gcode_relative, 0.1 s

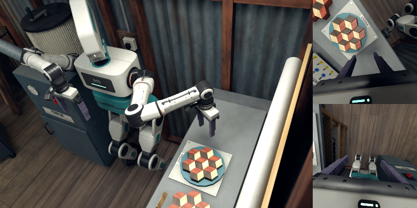R 370 42 1175, 0 0 -100, 0 -100 0, 128. L 130 599 1023, 0 0 -100, -50 -87 0, 70. Base. Camera 877 923 2073, -55 -43 -71, -47 87 -16

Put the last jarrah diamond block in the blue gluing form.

T2 G91 G1 X-14.5 Y-3.0 Z0.6
